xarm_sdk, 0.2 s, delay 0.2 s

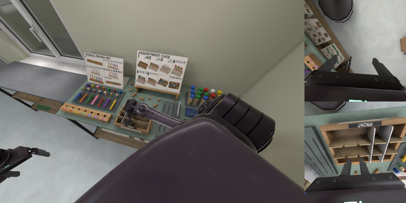R 467 -216 937, 17 -24 -95, 82 57 1, 24. L 510 344 1067, 0 0 -100, 0 100 0, 110. Base. Head -41 54. Camera 112 -46 1632, 44 -38 -81, -65 -76 0
right.set_servo_cartesian([466.7, -215.9, 937.2, 179.7, 17.4, 124.5])
right.set_gripper_position(189)
left.set_servo_cartesian([510.0, 343.6, 1066.9, -179.8, -0.2, -180.0])
left.set_gripper_position(850)
base.move(0.0, 0.0, 0.0)
head.move(-40.7, 54.3)

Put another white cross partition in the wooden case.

right.set_servo_cartesian([384.5, -274.3, 937.2, 180.2, 17.2, 124.3])
left.set_servo_cartesian([509.5, 343.4, 1067.3, -179.9, -0.1, -180.0])
base.move(-0.1, -0.1, 0.0)
